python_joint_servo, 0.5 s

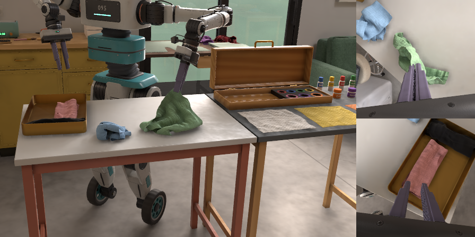R joints 124 30 -124 122 -81 39 22, 407 -22 190, 18 39 -90, 89 -46 -2, 25. L joints 90 114 -93 117 93 -66 -90, 338 515 156, 36 -9 -93, -93 2 -36, 2. Torso joints 387. Base. Camera 1747 1252 618, -83 -43 -35, -47 88 3
right.servo_j([2.156, 0.524, -2.169, 2.124, -1.414, 0.673, 0.391])
right.gripper.move(0.025)
left.servo_j([1.562, 1.982, -1.617, 2.035, 1.622, -1.148, -1.566])
left.gripper.move(0.002)
torso.move(0.387)
base.move(0.000, 0.000, 0.000)

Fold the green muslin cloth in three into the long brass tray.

right.servo_j([2.068, 0.655, -2.152, 2.158, -1.417, 0.502, 0.167])
right.gripper.move(0.028)
left.servo_j([1.613, 1.894, -1.471, 2.112, 1.696, -1.344, -1.364])
left.gripper.move(0.000)
